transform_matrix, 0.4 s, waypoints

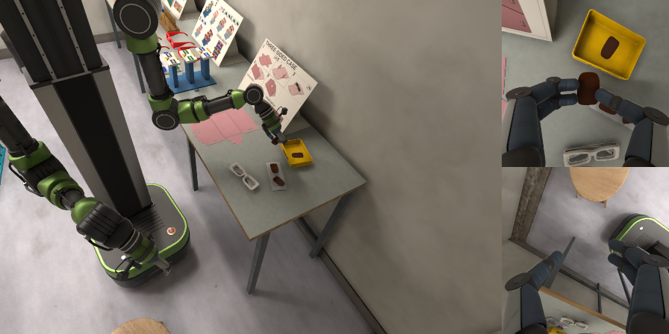R 574 -47 98, 6 9 -99, -82 -56 -10, 67, tips 0 -43 145, 12 42 146, -12 41 146. L 357 606 95, 8 36 -93, 100 -3 8, 21, tips 0 22 129, 12 -17 131, -12 -17 130. Base. Camera 961 -68 949, -48 44 -76, 59 80 8
right matrix: 0.567 -0.821 0.058 0.574 -0.823 -0.562 0.086 -0.047 -0.038 -0.097 -0.995 0.098; gripper: 0.067; thumb: 0.000 -0.043 0.145; index: 0.012 0.042 0.146; middle: -0.012 0.041 0.146
left matrix: 0.005 0.996 0.084 0.357 0.934 -0.034 0.356 0.606 0.358 0.076 -0.931 0.095; gripper: 0.021; thumb: 0.000 0.022 0.129; index: 0.012 -0.017 0.131; middle: -0.012 -0.017 0.130
base: 0.000 0.000 0.000

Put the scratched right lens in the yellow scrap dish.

right matrix: 0.567 -0.821 0.057 0.574 -0.823 -0.562 0.087 -0.047 -0.039 -0.096 -0.995 0.098; gripper: 0.068; thumb: 0.000 -0.044 0.145; middle: -0.012 0.042 0.146
left matrix: 0.333 0.900 0.281 0.411 0.691 -0.435 0.577 0.686 0.642 0.002 -0.767 0.082; gripper: 0.006; thumb: 0.000 0.016 0.127; index: 0.012 -0.012 0.129; middle: -0.012 -0.013 0.128
